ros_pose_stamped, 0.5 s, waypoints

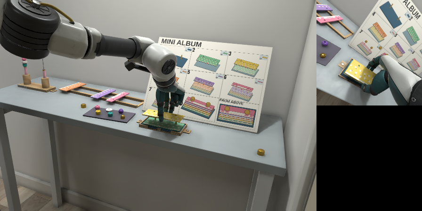R 389 -651 52, 0 0 -100, 100 0 0, 47, tips 15 15 124, 24 77 126, 7 77 125, -10 42 56, -22 42 51. Base. Camera -365 -919 390, 87 34 -36, 38 -92 4
pose: {position: {x: 0.3887, y: -0.6510, z: 0.0521}, orientation: {x: -0.709, y: -0.705, z: 0.000, w: 0.000}}
gripper: {position: 0.0471}
thumb: {thumb_x: 0.0152, thumb_y: 0.0150, thumb_z: 0.1244}
index: {index_x: 0.0241, index_y: 0.0770, index_z: 0.1255}
middle: {middle_x: 0.0066, middle_y: 0.0773, middle_z: 0.1253}
ring: {ring_x: -0.0099, ring_y: 0.0421, ring_z: 0.0561}
little: {little_x: -0.0219, little_y: 0.0417, little_z: 0.0511}
base: {forward: 0.0000, left: 0.0000, turn_left: 0.000}

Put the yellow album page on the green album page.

pose: {position: {x: 0.4017, y: -0.6498, z: 0.0450}, orientation: {x: -0.709, y: -0.705, z: -0.001, w: 0.000}}
gripper: {position: 0.0335}
thumb: {thumb_x: 0.0172, thumb_y: 0.0300, thumb_z: 0.1223}
index: {index_x: 0.0226, index_y: 0.0690, index_z: 0.1246}
middle: {middle_x: 0.0062, middle_y: 0.0693, middle_z: 0.1241}
ring: {ring_x: -0.0100, ring_y: 0.0423, ring_z: 0.0560}
little: {little_x: -0.0214, little_y: 0.0413, little_z: 0.0514}
base: {forward: 0.0000, left: 0.0000, turn_left: -0.001}
